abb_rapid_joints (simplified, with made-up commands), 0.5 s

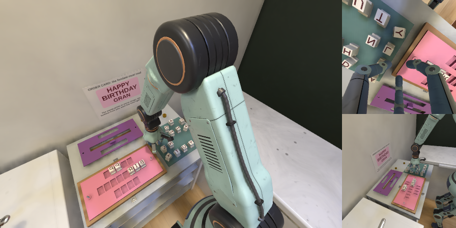R joints -3 24 122 -1 28 -88, 395 18 904, 0 0 -100, -2 100 0, 38, tips 0 -27 146, 23 13 147, -23 13 147. Torso joints 292. Base. Camera 37 165 1544, 56 -39 -73, -57 -82 0
MoveAbsJ [-2.6,23.5,122.1,-0.9,27.6,-87.5], v10, fine, tool0;
g_MoveTo 37.5;
Set_thumb [0.0,-26.8,146.4];
Set_index [23.3,13.5,146.6];
Set_middle [-23.1,13.3,146.7];
Set_torso [292.3];
Set_base [0.0,0.0,0.0];

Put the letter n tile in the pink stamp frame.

MoveAbsJ [9.6,25.4,123.4,2.4,24.4,-102.2], v200, fine, tool0;
g_MoveTo 37.4;
Set_thumb [0.0,-26.9,146.4];
Set_index [22.5,13.1,146.9];
Set_middle [-23.3,13.4,146.7];
